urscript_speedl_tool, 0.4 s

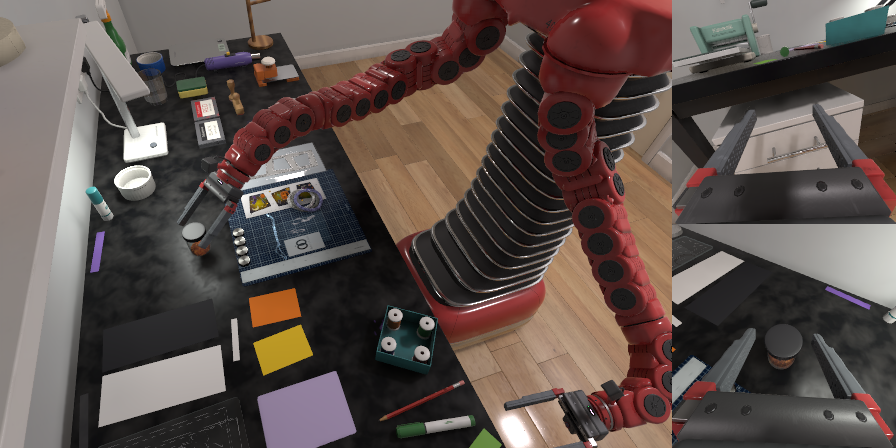R -318 695 578, -59 57 -57, -70 0 72, 80. L 347 823 203, -98 7 -18, -17 11 98, 80. Camera 1510, 0 76 65, 100 0 0

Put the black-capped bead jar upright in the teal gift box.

speedl(in_tool([0.001, 0.002, 0.000, 0.00, 0.00, 0.00]), a=5) # right
rq_move(136) # right
speedl(in_tool([0.000, 0.000, 0.001, 0.00, 0.00, 0.00]), a=5) # left
rq_move(0) # left
